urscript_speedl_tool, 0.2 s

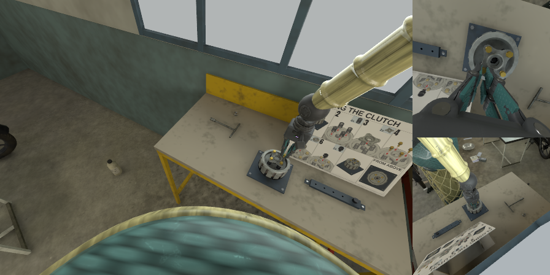R 333 593 418, 0 100 0, -82 0 57, 9. Base. Camera 729, 0 77 63, 100 0 0

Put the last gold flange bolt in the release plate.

speedl(in_tool([0.001, -0.002, 0.020, 0.00, 0.00, 0.00]), a=5)
rq_move(239)
set_base([0.000, 0.000, 0.00])
